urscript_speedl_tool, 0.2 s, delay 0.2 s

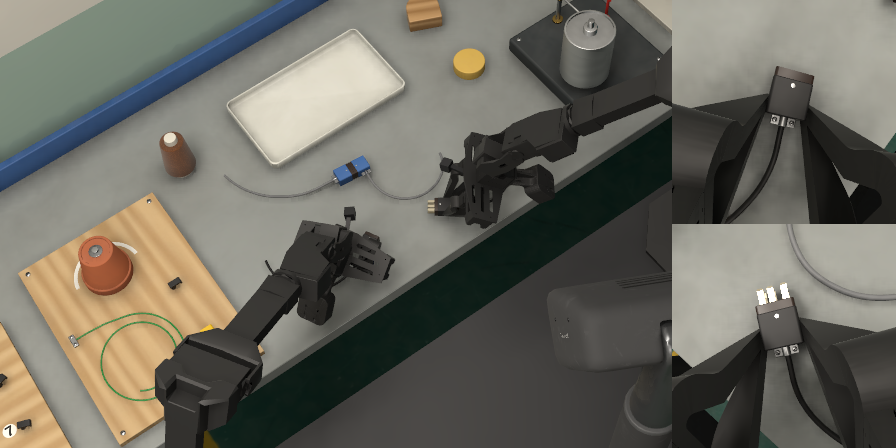R 29 1528 907, -48 88 4, 4 -2 100, 24. L -109 1528 835, 26 86 44, 87 -1 -49, 24. Camera 1540, -9 86 50, 100 10 0

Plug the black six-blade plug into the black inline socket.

speedl(in_tool([0.044, -0.005, -0.035, 0.21, 0.02, -0.39]), a=5) # right
rq_move(181) # right
speedl(in_tool([0.016, -0.005, -0.021, -0.16, -0.01, 0.35]), a=5) # left
rq_move(202) # left
